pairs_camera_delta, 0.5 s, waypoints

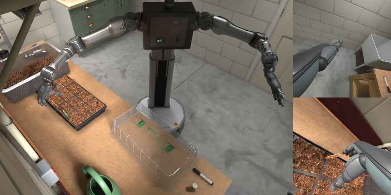R -682 15 1515, 10 39 92, -75 63 -19, 114, tips 18 -13 147, 25 119 150, 4 124 149, -15 126 145, -33 123 122. L 731 1 1294, -53 84 12, -84 -54 3, 33, tips 67 -124 89, 31 -166 121, 5 -182 121, -21 -172 116, -48 -146 102. Camera 2075, 1 -69 -73

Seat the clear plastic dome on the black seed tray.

R: position x=+9 y=+10 z=+36 rotation rx=-0.1 ry=-0.2 rz=+0.1 thumb thumb_x=+0 thumb_y=+0 thumb_z=+1 index index_x=+0 index_y=+5 index_z=-2 middle middle_x=+0 middle_y=+0 middle_z=+0 little little_x=+0 little_y=+0 little_z=+0 | L: position x=+0 y=+0 z=+0 rotation rx=-0.1 ry=+0.0 rz=+0.0 grip=+1 thumb thumb_x=+0 thumb_y=+0 thumb_z=+0 index index_x=+1 index_y=-3 index_z=-4 middle middle_x=+0 middle_y=+0 middle_z=-1 ring ring_x=+0 ring_y=+0 ring_z=+0
